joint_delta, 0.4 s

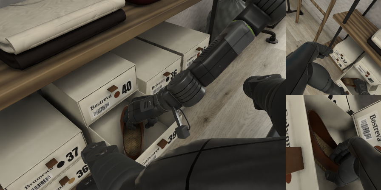R joints 50 10 -54 49 161 45 -122, 627 -177 141, 8 -32 -95, 100 2 8, 27, tips 15 26 124, 21 68 125, 4 68 125, -12 68 121, -28 70 109. L joints 43 15 4 115 44 -89 56, 590 163 547, 9 -81 -58, -94 -27 23, 96, tips 15 12 123, 21 -106 124, 4 -106 125, -13 -107 122, -28 -104 102. Torso joints 74. Camera 613 249 654, 0 -74 -67, -100 5 -6

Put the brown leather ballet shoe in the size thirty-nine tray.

R450524567656507589411502t500499500i500502500m500502500r500502500l500502500 L501500500501500498501500
